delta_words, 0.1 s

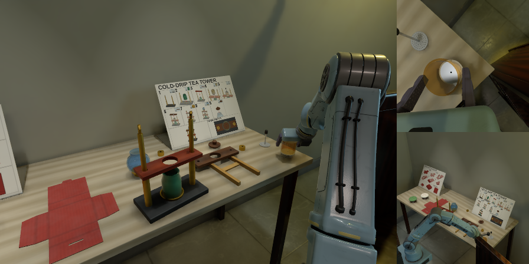R 396 418 822, 5 82 56, 100 0 -8, 71. Camera 477, 0 40 92, 100 1 0

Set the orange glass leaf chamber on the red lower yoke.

R left 1 down 7 away 5 tipaway 0 close 10
